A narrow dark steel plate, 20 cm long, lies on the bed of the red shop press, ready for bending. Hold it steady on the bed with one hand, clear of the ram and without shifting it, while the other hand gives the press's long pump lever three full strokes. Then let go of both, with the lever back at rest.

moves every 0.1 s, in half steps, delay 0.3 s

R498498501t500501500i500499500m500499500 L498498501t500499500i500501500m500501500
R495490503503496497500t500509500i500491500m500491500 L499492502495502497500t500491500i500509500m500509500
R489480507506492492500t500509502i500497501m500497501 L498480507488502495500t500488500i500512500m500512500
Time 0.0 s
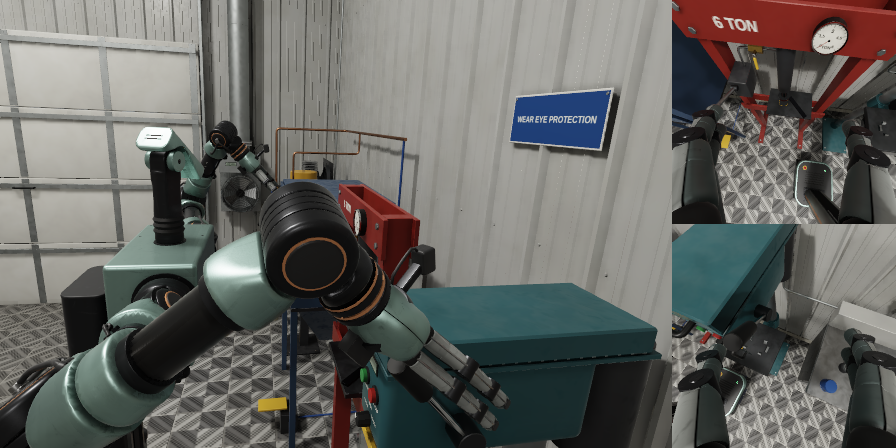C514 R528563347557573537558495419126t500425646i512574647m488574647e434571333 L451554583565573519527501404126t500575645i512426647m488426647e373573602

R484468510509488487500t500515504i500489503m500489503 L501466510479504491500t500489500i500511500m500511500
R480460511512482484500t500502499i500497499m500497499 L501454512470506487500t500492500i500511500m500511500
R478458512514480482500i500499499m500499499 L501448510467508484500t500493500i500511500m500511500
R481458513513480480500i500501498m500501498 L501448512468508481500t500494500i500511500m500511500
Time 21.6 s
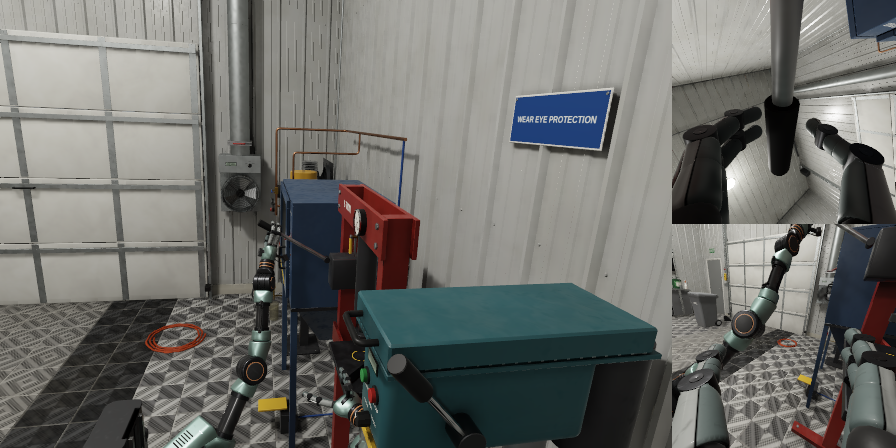C514 R501707536438494578578488561126t500425646i512574647m488574647e488762455 L440605649504423564455555570047t500532646i512469646m488469646e431720574

R507512512497500505500 Lt500491498i500507499m500507499
R502506506498500504500 Lt500503501i500499501m500499501
R499502498498500501500
L499498496
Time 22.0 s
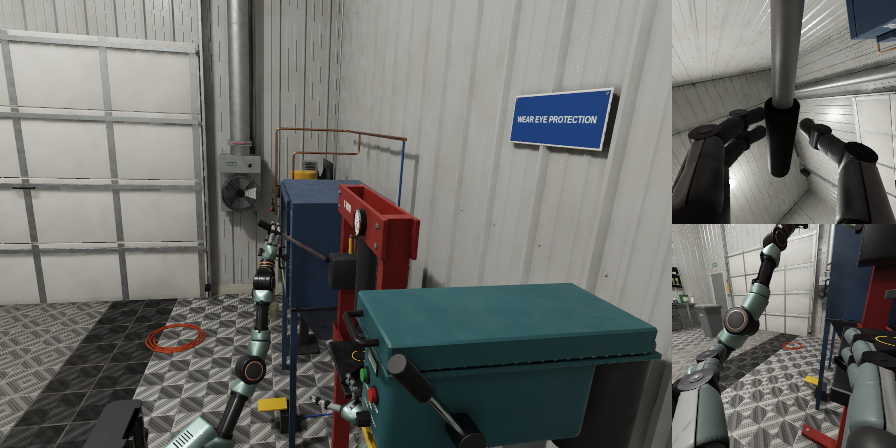C514 R507714541437491577578497563126t500425646i512574647m488574647e487759456 L440605649504423564455555570034t500525645i512474646m488474646e430719573

R497496497 Li500499500m500499500
hold
hold
hold
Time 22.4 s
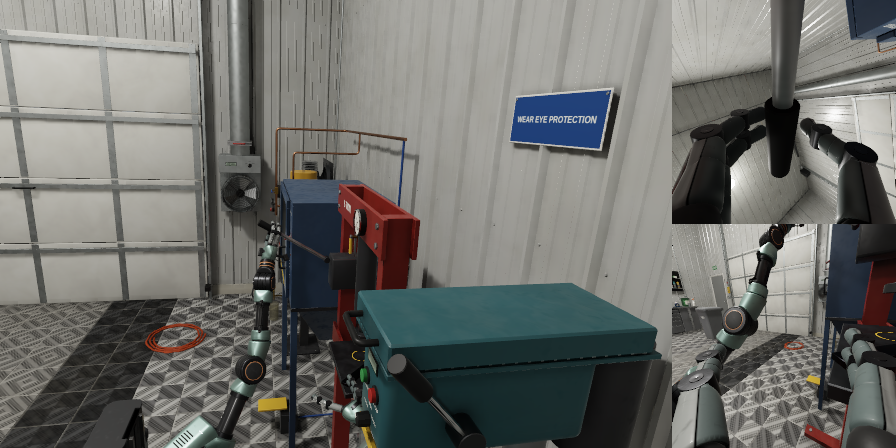C514 R507715542437491577578499563126t500425646i512574647m488574647e487757456 L440605649504423564455555570037t500527645i512473647m488473647e430719573

hold
hold
L499498498
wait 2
R499502498
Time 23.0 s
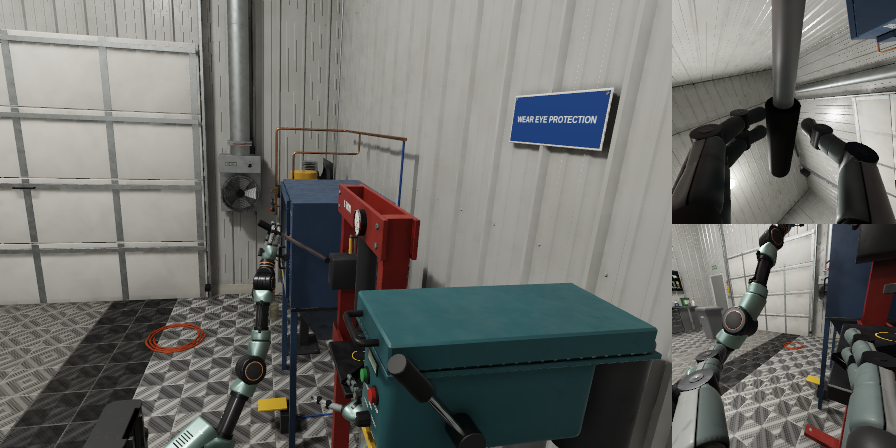C514 R507715542437491577578499563126t500425646i512574647m488574647e486756456 L440605649504423564455555570037t500528646i512473647m488473647e430719573

R500508500499502498500 Lt500496500i500504500m500504500
R500508500497502500500 Lt500495500i500505500m500505500
R499508498497500500500 Lt500491500i500509500m500509500
R497504497 Lt500495500i500505500m500505500
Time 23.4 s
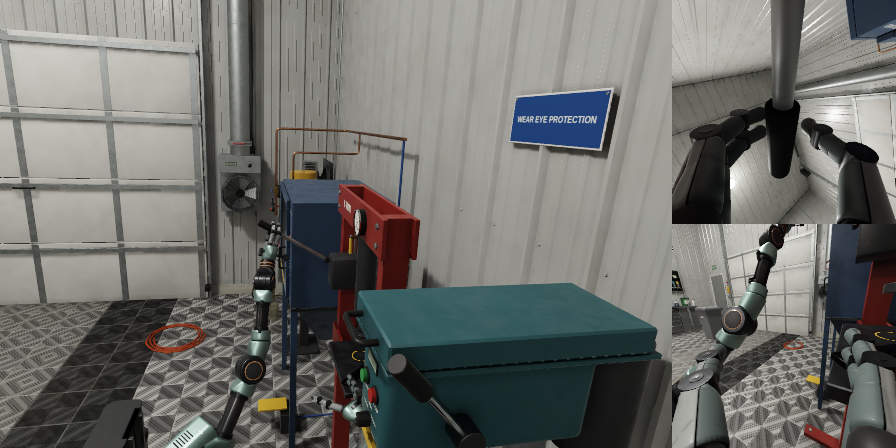C514 R507715542437491577578499563126t500425646i512574647m488574647e486756456 L440605649504423564455555570037t500528646i512473647m488473647e430719573

R496502495499500498500 Lt500495500i500505500m500505500
Lt500497499i500503499m500503499
Lt500487495i500510497m500510497
Lt500496499i500503499m500503499
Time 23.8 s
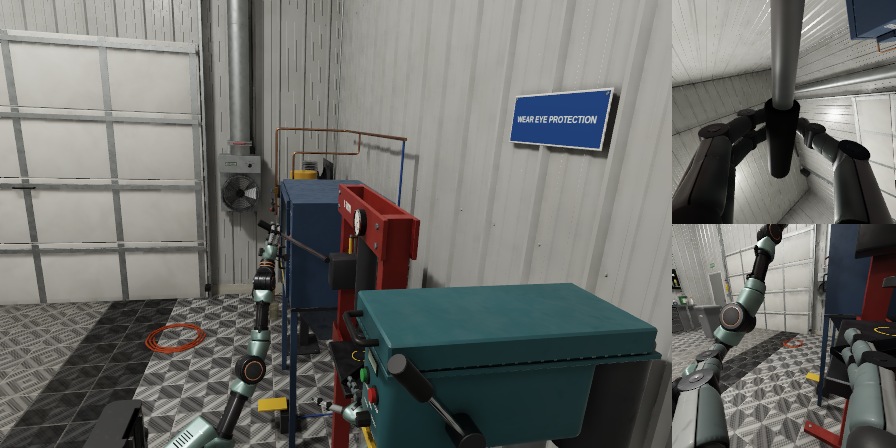C514 R508717543438492578578499562126t500425646i512574647m488574647e487757456 L440605649504423564455555570022t500520646i512481647m488481647e430719573

Rm500499500 Lt500491497i500507498m500507498
Lt500484492i500512495m500516494
Lt500476486i500519491m500522490
Li500516493m500521490
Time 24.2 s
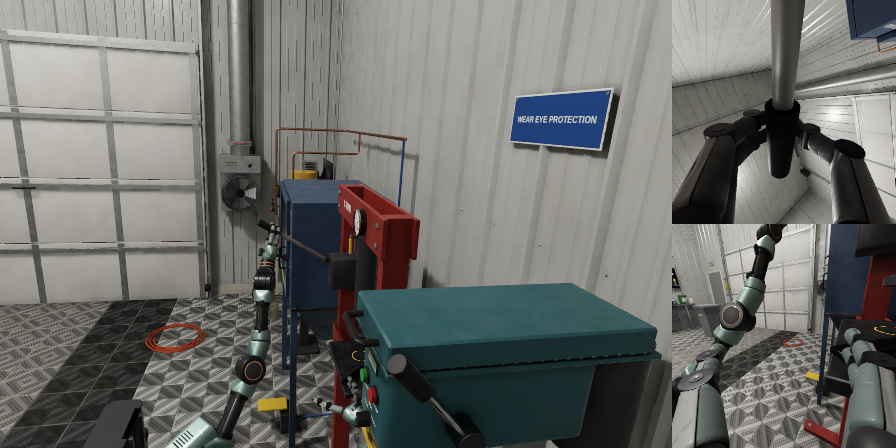C514 R508717543438493578578499562126t500425646i512574647m488575647e487758456 L440605649504423564455555570011t500513644i512487645m488484646e430719573

R497500497 Lt500480489i500512495m500519491
Lt500483491i500510496m500514494
hold
Lt500482491i500511495m500514494
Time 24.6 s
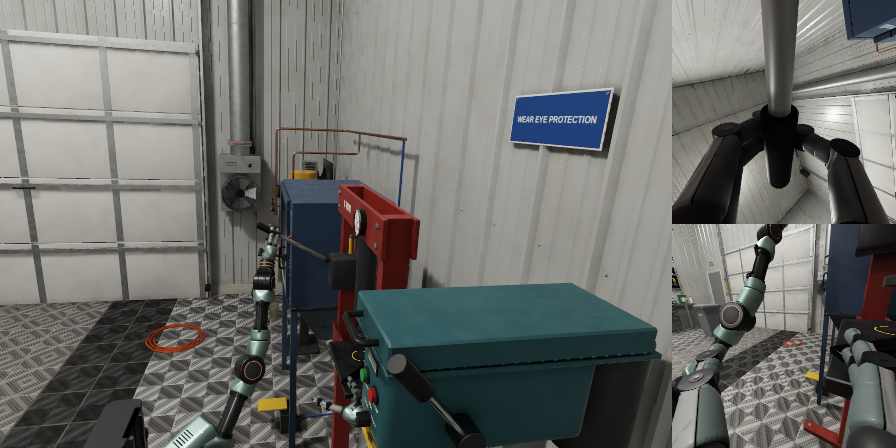C514 R508717543438493578578499562126t500425646i512574647m488574646e487758456 L439606651504423564454556569000t500504639i512498641m488494642e429719574

L500492484502500499500t500482490i500512494
Li500513493m500515493
Rm500499501 Lt500481489
Li500514493m500515493
R496496495
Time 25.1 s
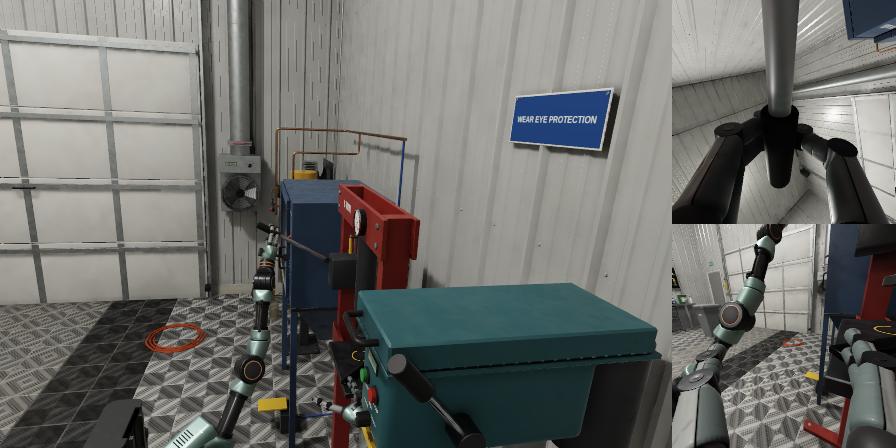C514 R508717543438493578578499562126t500425646i512574647m488574646e487758456 L440606651504423564454556569000t500504641i512498642m488495643e429719574

R496492495501500502500 Li500514492
R495490494503498500500 L500494484t500480489i500514492m500515493
R495494494503498500500
Li500515491
R499502496497500500500m500501499 Li500516491m500516492
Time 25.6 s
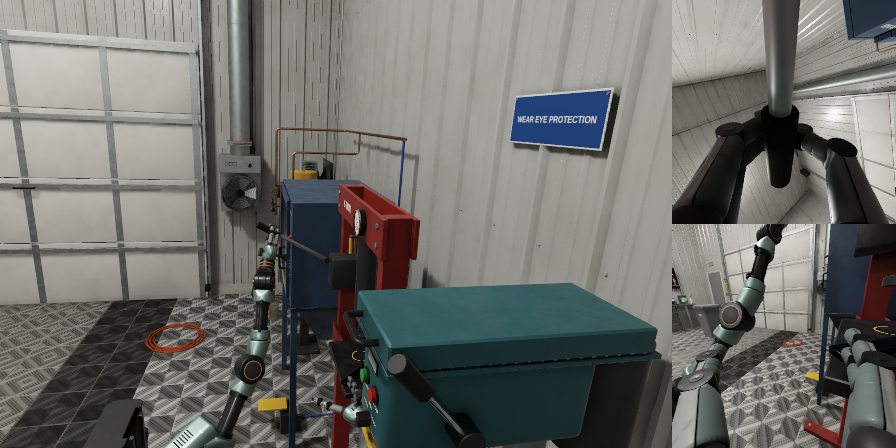C514 R508717543438493578578499562126t500425646i512574647m488574647e487758456 L440606650504423564454556569000t500504641i512499642m488495644e429719573

R496504495 L500492484
R495504494499500498500 Lt500480488i500516490
R499506496499500498500
Li500517490
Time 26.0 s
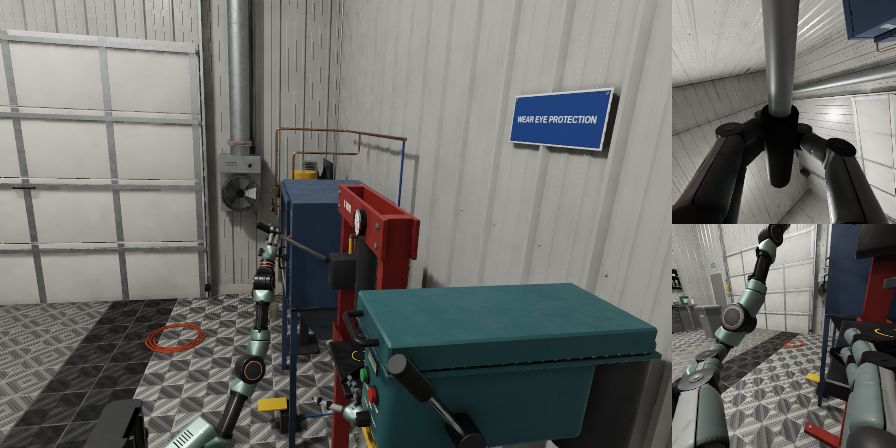C514 R508717543437493577578500563126t500425646i512574647m488573647e486755455 L440606650504423564454556569000t500504642i512499642m488495644e430719574

hold
Rm500499501
hold
R495496494501500502500 Li500517489
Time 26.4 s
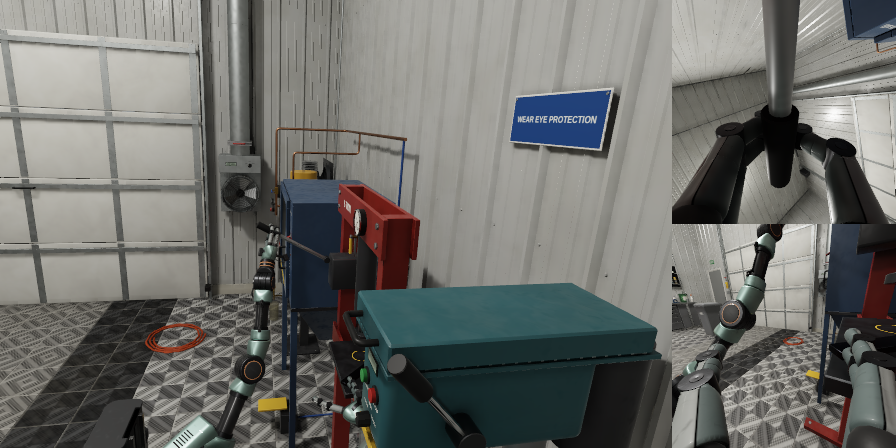C514 R508718543437494578578499563126t500425646i512574647m488575646e486755455 L440606650504423564454556569000t500504642i512499642m488495644e429719574

R495492494504500502500m500498501
R495490494 Lt500480489
R494490492504498502500m500499500
R494494489 Li500518489m500515493
hold
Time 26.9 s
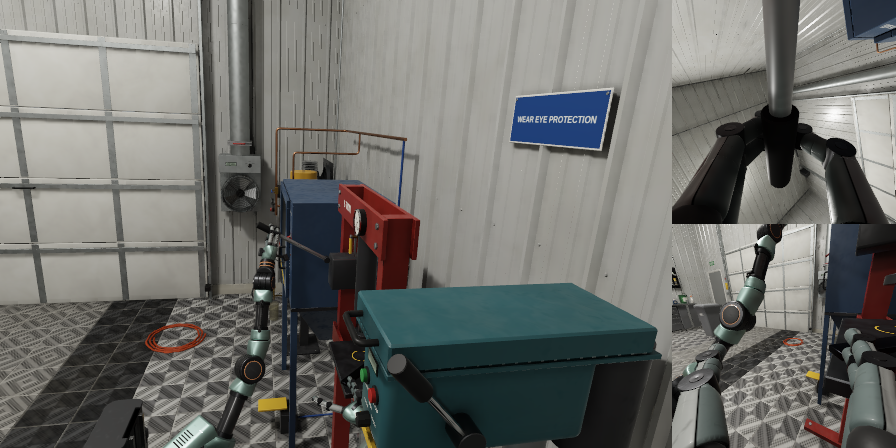C514 R508717543437493578578499563126t500425646i512574647m488575647e486756456 L440606650504423564454556569000t500504642i512499642m488495644e429719574

Li500518488
Rm500501500 Lm500516492
Li500519488
hold
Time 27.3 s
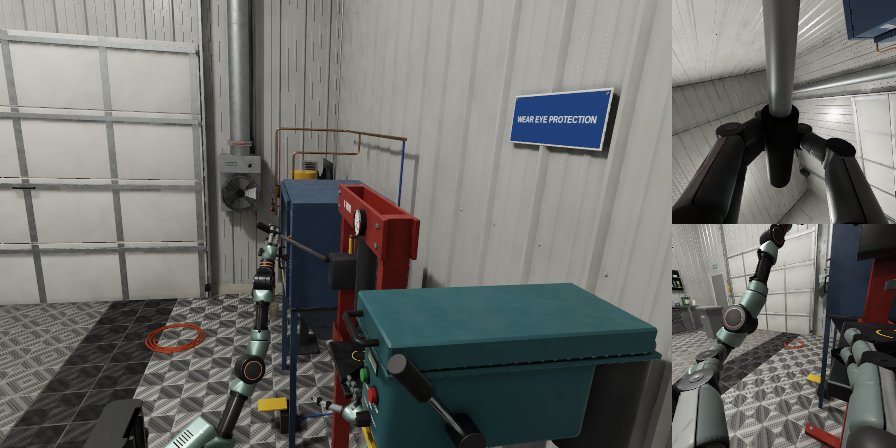C514 R507716543437491577577499563126t500425646i512574647m488573647e487758456 L440606650504423564454556569000t500504642i512499642m488495645e429719574

hold
R498496494
Li500519487
hold
Lm500515493
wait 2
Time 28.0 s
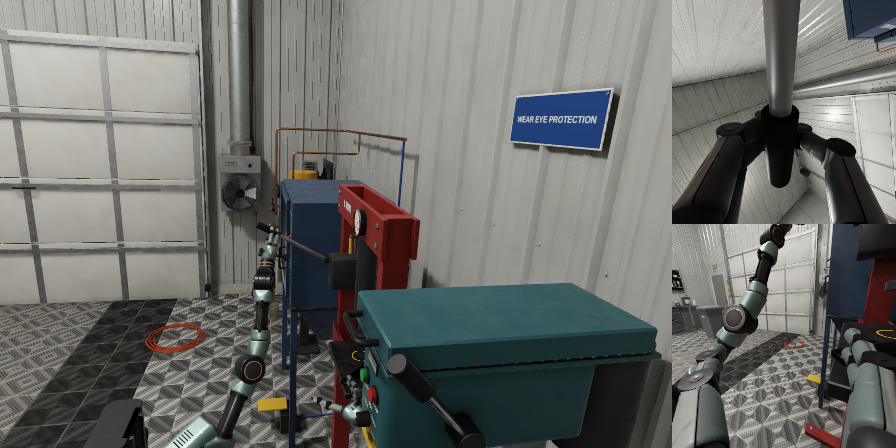C514 R507716543437491577577499563126t500425646i512574647m488574647e487757456 L440606650504423564454556569000t500504642i512500641m488495645e430719574

Li500520487
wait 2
R498502494499500498500 Li500520486
R499506496 Lt500480489
R496506495499500498500
R496504495
R496502495
R496500495498500501500
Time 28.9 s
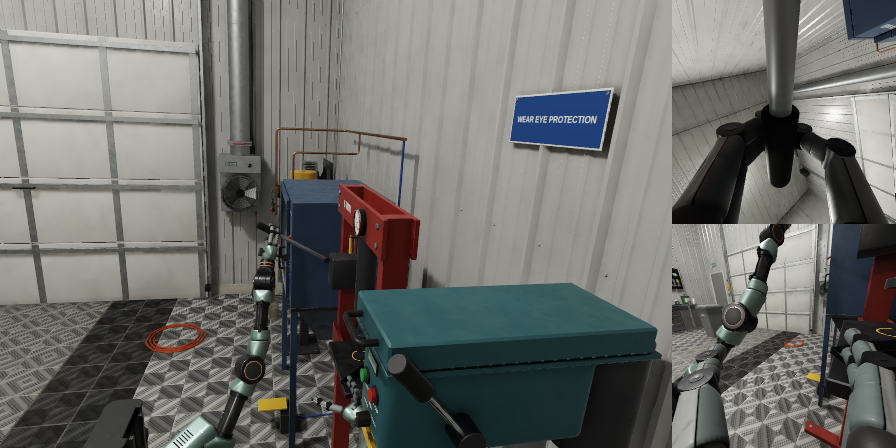C514 R507717543437493577577499563126t500425646i512574647m488574647e487756455 L440606650504423564454556569000t500504642i512500641m488495645e430719574

Rm500499500
hold
Li500521485
hold
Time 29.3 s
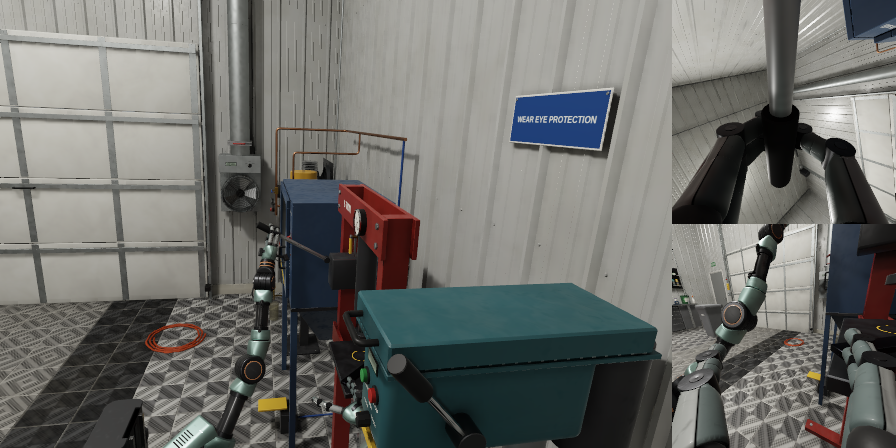C514 R507717543437493577578500563126t500425646i512574647m488575647e487758456 L440606650504423564454556569000t500504642i512500641m488495645e430719574

R497498493502498499500 Lt500485493i500516490m500511495
R497490490503498500500m500498500 Lt500495498i500506497m500504499
R496484485507498502500 Lt500501500i500499500m500499500
R496488488 Lt500502500i500498500m500498500
Rm500501500 Lt500502499i500497499m500497499
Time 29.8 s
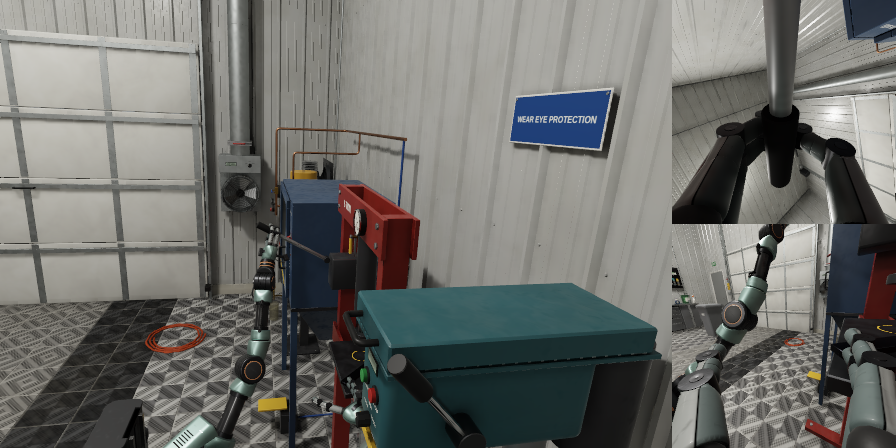C514 R507717542436493577577499564126t500425646i512574647m488575646e487757456 L440606650504423564454556569000t500505643i512500641m488495645e430719574

L498494488t500502499i500497499m500497499
Lt500513500i500483503m500485500
Lt500524501i500472504m500477501
Lt500526500i500467503m500475500
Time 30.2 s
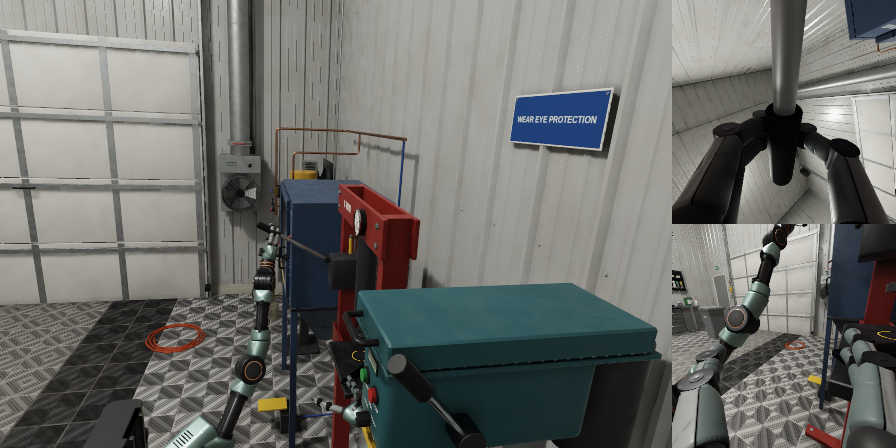C514 R507715541436491576577498564126t500425646i512574647m488573646e487757455 L440606650504423564455556570000t500510644i512497642m488492645e430719573

Lt500512501i500481502m500484500
Lt500502501i500495501m500496501
R497498500 Lt500497501i500504501m500502501
R498498501
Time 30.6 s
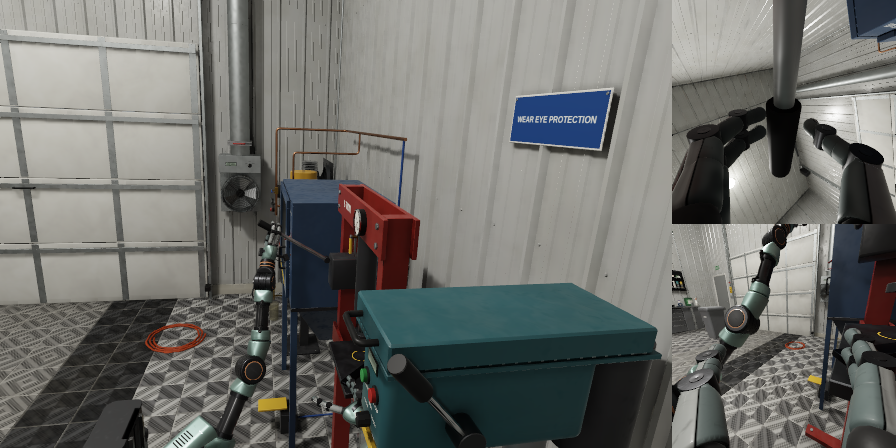C514 R507715541436491576577498564126t500425646i512574647m488574646e487757455 L440605649504423564455555570048t500534644i512468646m488469646e430719573

L496498498
Lm500501500
R497500497 Lm500501500
hold
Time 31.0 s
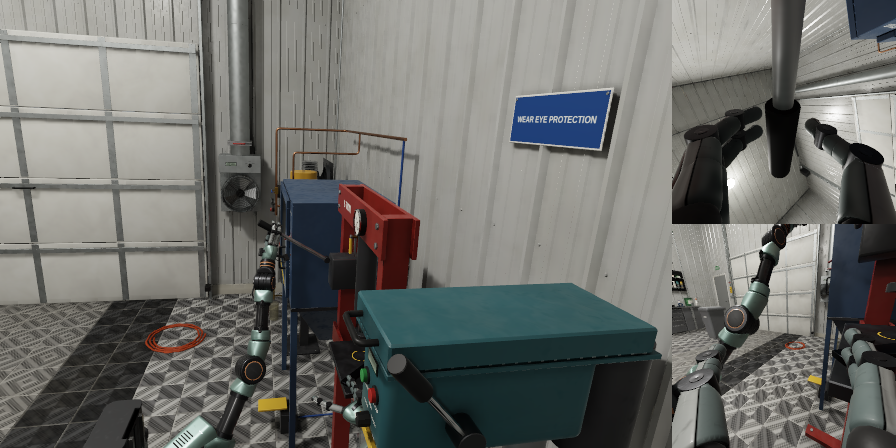C514 R507715542436491576577498564126t500425646i512574647m488574646e486755455 L440605649504423564455555570046t500532645i512469647m488468647e430719573

L498502494
L499512486
L500524477500498500500
L501538466
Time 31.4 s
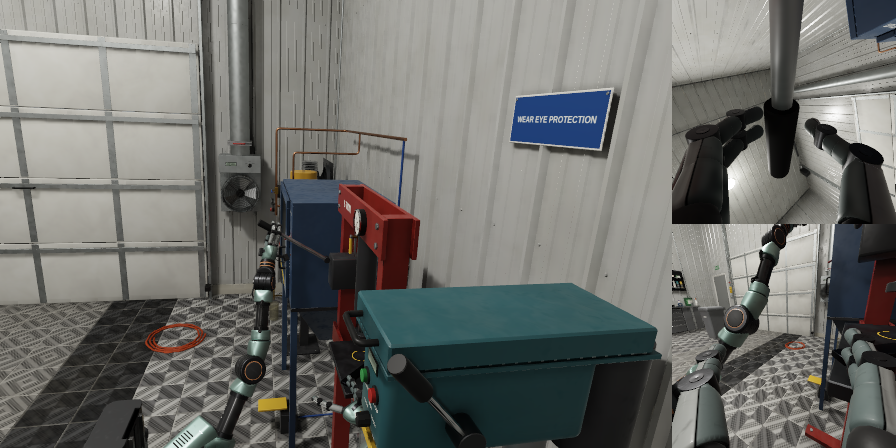C514 R507716542436491576577498564126t500425646i512574647m488574646e486755455 L440606649504423564455555570045t500532645i512469647m488469647e430719573

L497546458
L508544460494508499500
L525540464484518503500
L536536468480526504500
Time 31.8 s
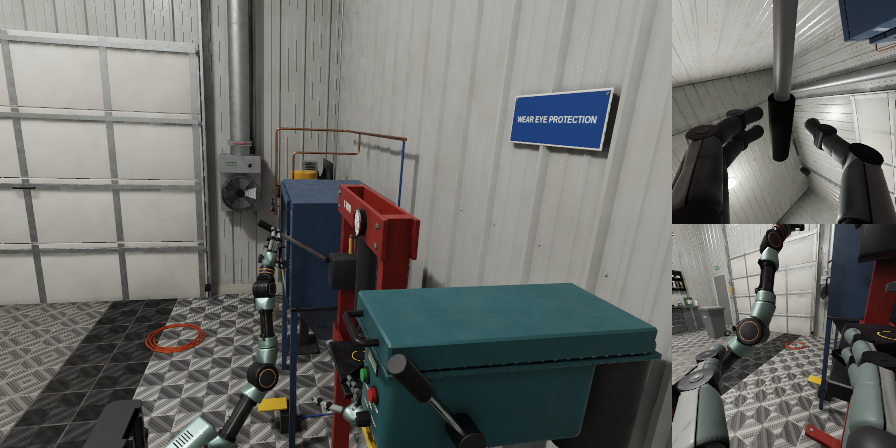C514 R507716542436491576577498564126t500425646i512574647m488574646e486755455 L440612644504423564454555569045t500532645i512469647m488469647e441729577

R497498497 L541538472478528505500
L544540475479530506500
L543540473481530505500
L540540473481530505500
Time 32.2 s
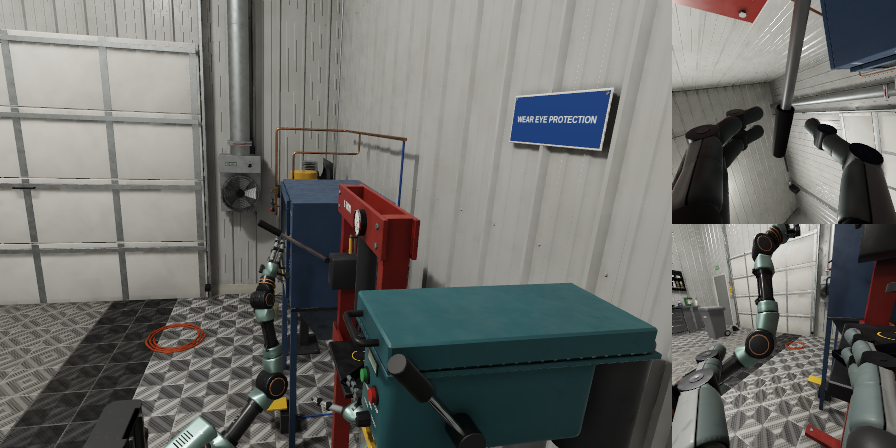C514 R507715542436491576577498564126t500425646i512574647m488574646e486755455 L447622637515431571463562569045t500532645i512469647m488469647e449738579

L544542472481532505500
L543542470481532505500
L541542472481530505500
L540542470482530507500
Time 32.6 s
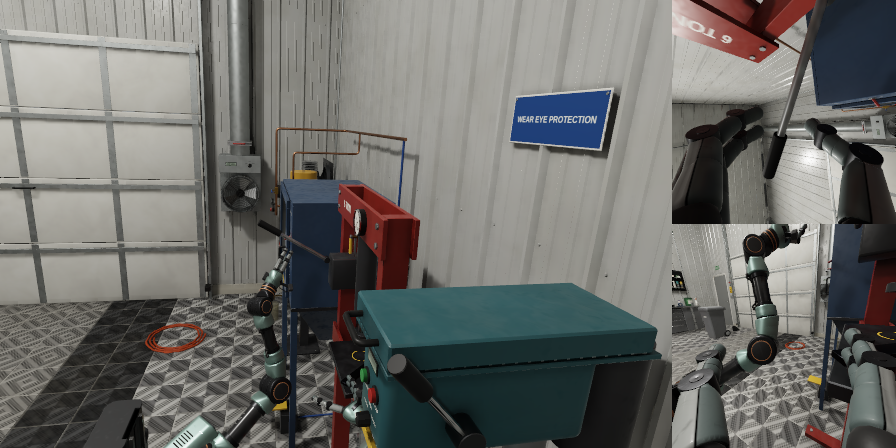C514 R507715542436491576577498564126t500425646i512574647m488574646e486754455 L457632632535443574475571566045t500532645i512469647m488469647e452741578

L542544469481532508500
L540542467481530508500
L538542467482530507500
L539544466482530507500
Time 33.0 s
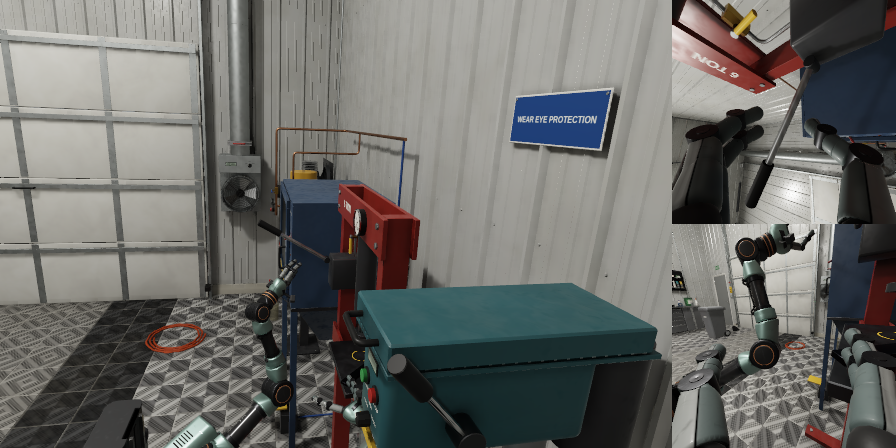C514 R507715542436491576577498564126t500425646i512574647m488574646e486754455 L467642626553455571486579560045t500532645i512469647m488469647e454744578

L538546464481530508500
L537544463479530509500
L537544463479530509500
L535544464482528510500
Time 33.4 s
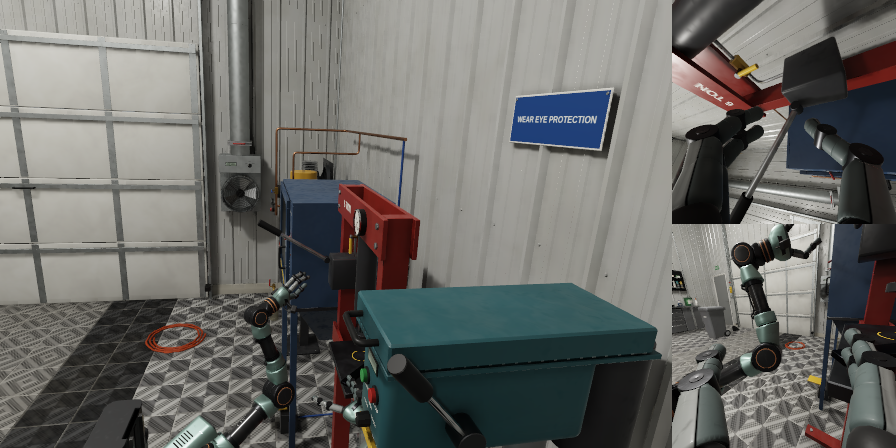C514 R507715542436491576577498564126t500425646i512574647m488574646e486754455 L476652619571468563494586551045t500532645i512469647m488469647e455747579

L532544464480528511500
L532546461479528512500
L531546459479528512500
L532548461479528512500
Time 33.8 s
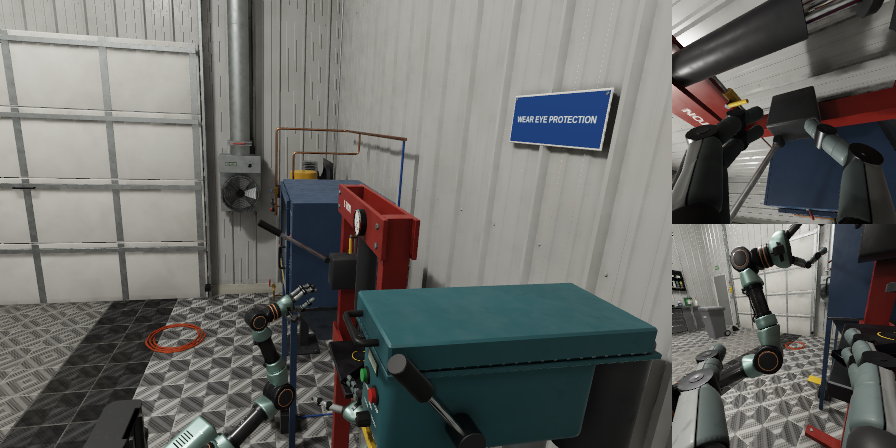C514 R507715542436491576577498564126t500425646i512574647m488574646e486754455 L485663611584481550498592539045t500532645i512469647m488469647e456749580

L532548461479528512500
L531548459479528512500
L531546459479526512500
L531548459477526513500
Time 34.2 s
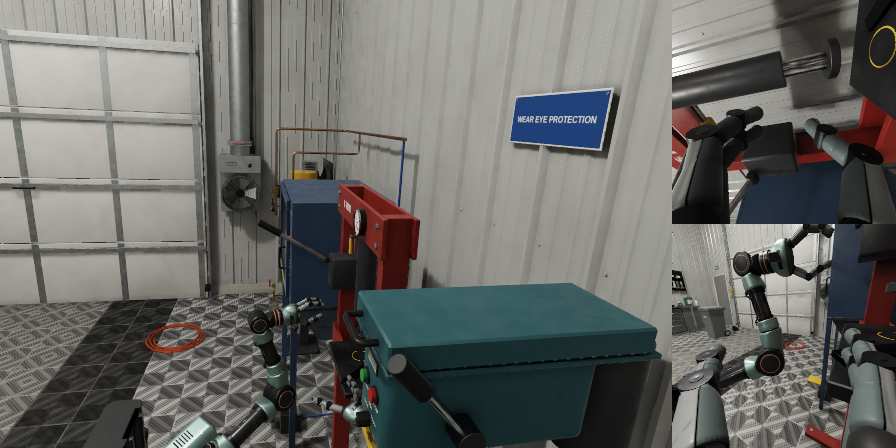C514 R507715542436491576577498564126t500425646i512574647m488574646e486754455 L492674602594496534496597524045t500532645i512469647m488469647e456752582

L532548456479528515500
L530548455479528515500
L529546456480526514500
L529546456480526514500
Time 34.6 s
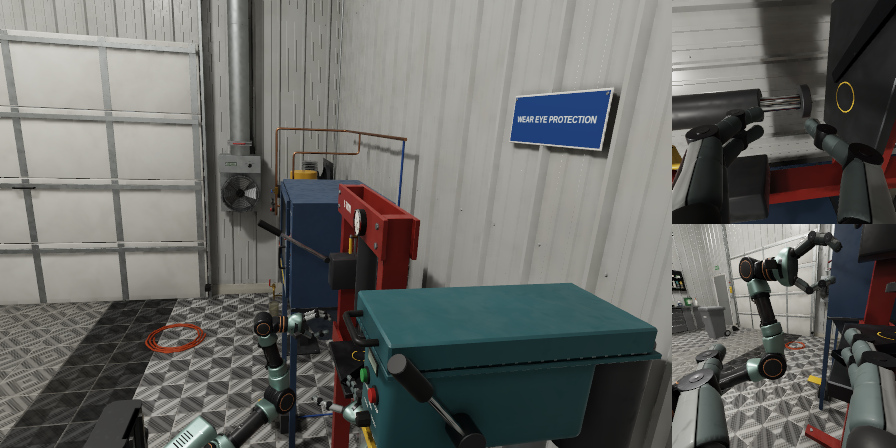C514 R507715542436491576577498564126t500425646i512574647m488574646e486754455 L499686593599509514489599509045t500532645i512469647m488469647e456757584

L529546453477526513500
L529544453477526513500
L526542453480526514500
L523540455480524514500
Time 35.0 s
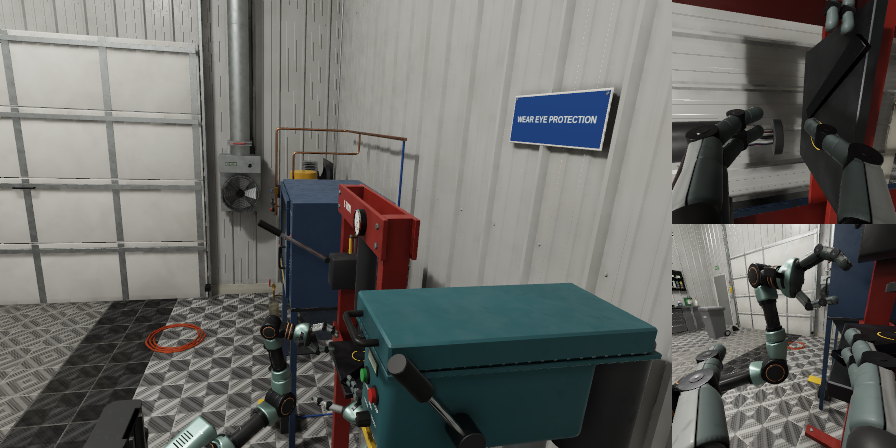C514 R507715542436491576577498564126t500425646i512574647m488574646e486754455 L506696583598520493480598497045t500532645i512469647m488469647e456762585

L520534461482520510500
L517530470488514504500
L515528480
L510524487498502501500
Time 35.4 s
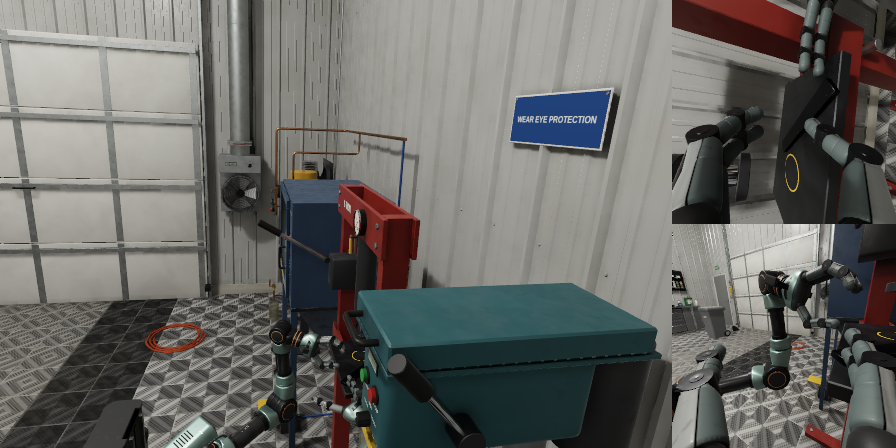C514 R507715542436491576577498564126t500425646i512574647m488574646e486754455 L511706573592527472469594486045t500532645i512469647m488469647e457768586

L505516491
L503508495
hold
hold
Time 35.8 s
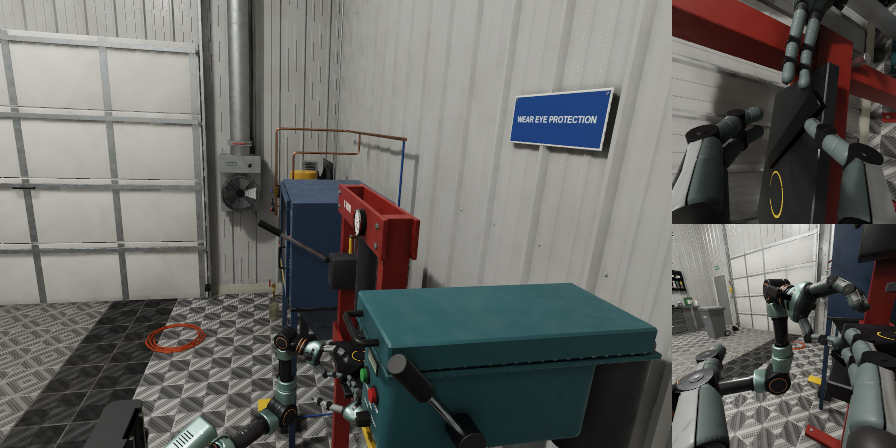C514 R507715542436491576577498564126t500425646i512574647m488574646e486754455 L514712569591527467466593484045t500532645i512469647m488469647e457774587

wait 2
L503498495
L508498491
L508498488
L505498491
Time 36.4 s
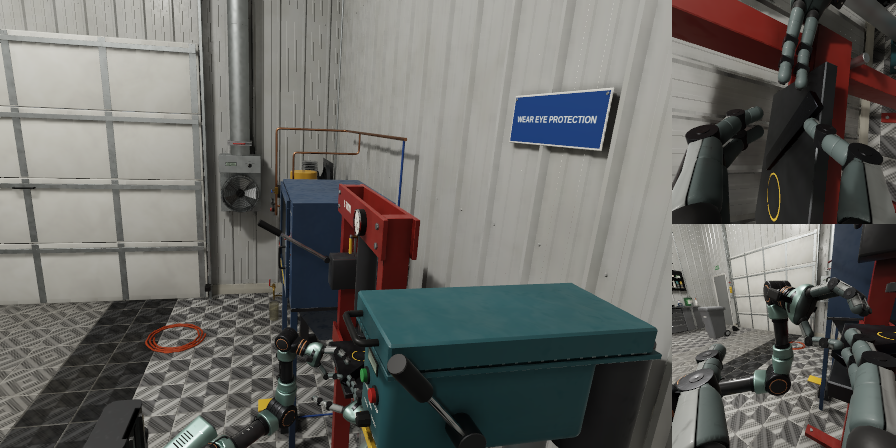C514 R507715542436491576577498564126t500425646i512574647m488574646e486754455 L515713569591527467466593484045t500531645i512469647m488469647e457776587

L503498495
hold
Lt500502501
hold
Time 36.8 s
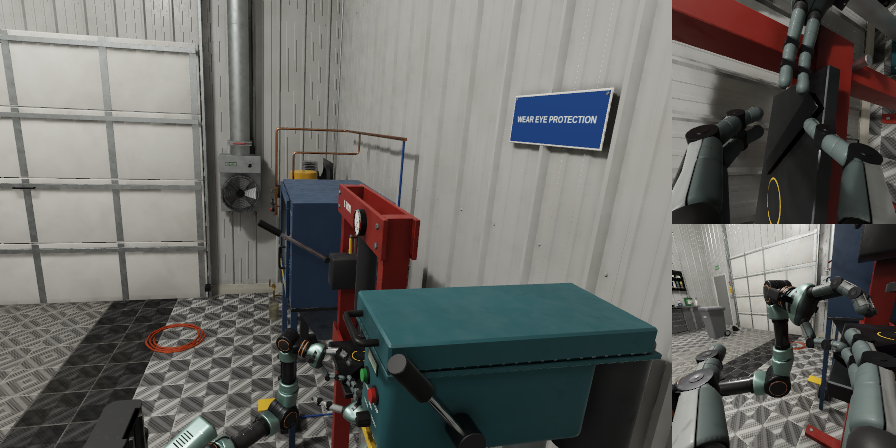C514 R507715542436491576577498564126t500425646i512574647m488574646e486754455 L516713568590527467466593484044t500531645i512469647m488469647e459776585

L499498498t500505501i500498500m500498500
L494494502t500505500
L489488506t500505500i500498500m500498500
L484476508t500505500
L479462512502498499500t500502500
L476452525511488494500t500499500
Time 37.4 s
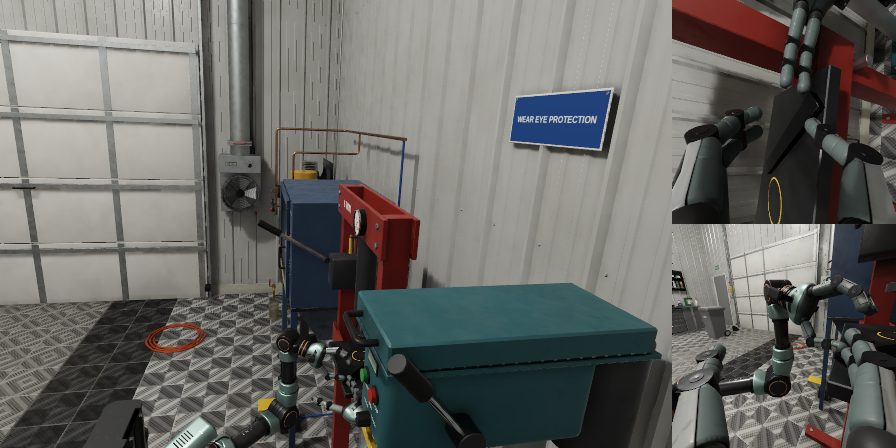C514 R507715542436491576577498564126t500425646i512574647m488574646e486754455 L516712568590527467466593484048t500533646i512468647m488468647e459775585

L473450540520478489500t500498500
R500500500500502500500 L470450545523474487500
R504500502500504500500 L468448546523474487500
R501500502500504500500 L468448544524474485500
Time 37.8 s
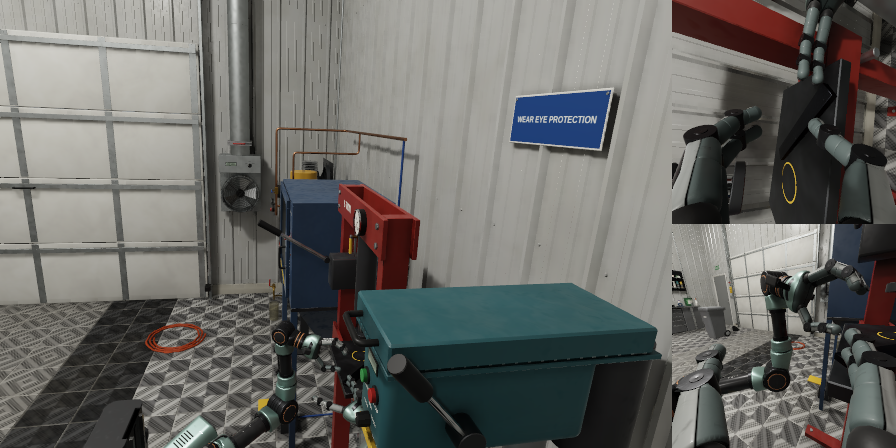C514 R507715542436491576577498564126t500425646i512574647m488574646e486754455 L512705573593526474470594487051t500536646i512467647m488468647e458769585

L467448542524472485500
L464448542521472485500
L463446540521472485500
L463444540524472485500
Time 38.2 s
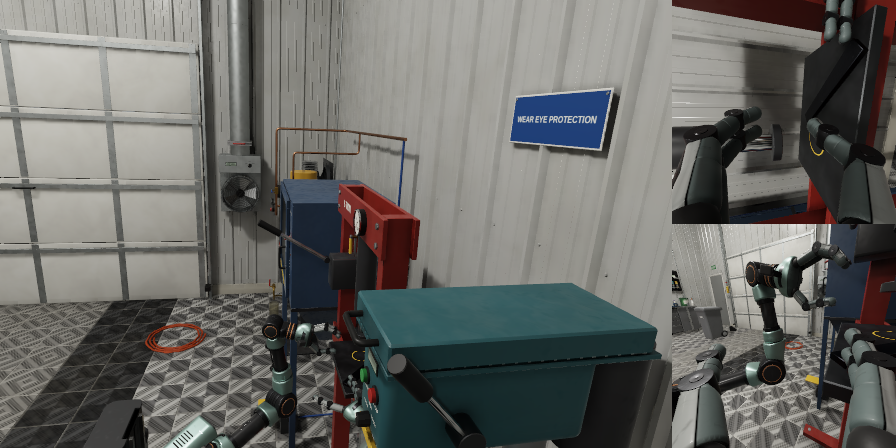C514 R508716543438491578578499562126t500425646i512574647m488574646e486755455 L506694584598519496481598499050t500535646i512467647m488468647e457762584

L465446539523472487500
L465446539521472485500
L463444540524472485500
L463446537523472487500
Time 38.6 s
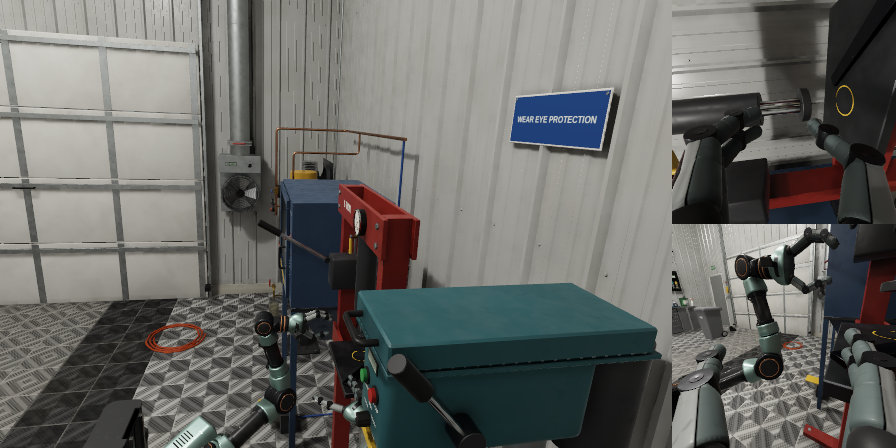C514 R508716543438491578578499562126t500425646i512574647m488574646e486755455 L498682594598507518491599513050t500535646i512467647m488468647e456756583

L462444536523472487500
L462444536523472487500
L462448536521470488500
L459448536522470490500
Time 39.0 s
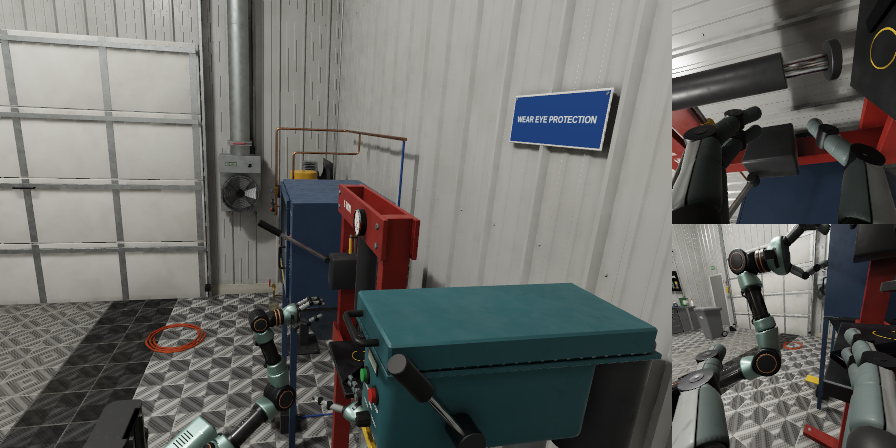C514 R508716543438491578578499562126t500425646i512574647m488574646e486755455 L491671604592493538496596528050t500535646i512467647m488468647e456752581

L461446534522470490500
L457446535522468490500
L458450531520470489500
L457448533521470491500
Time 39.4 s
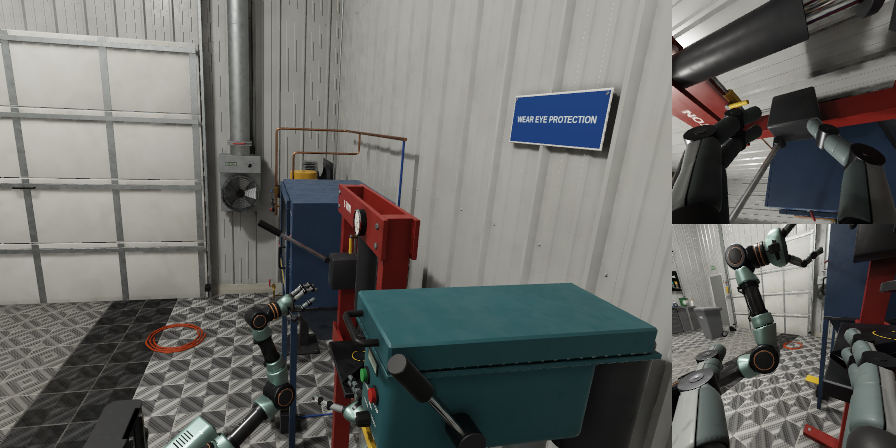C514 R508716543438491578578499562126t500425646i512574647m488574646e486755455 L482659613581478554496591542050t500535646i512467647m488468647e456748580

L454448532519468492500
L453448531519466492500
L454448529521466491500
R497498497 L452450529521468491500
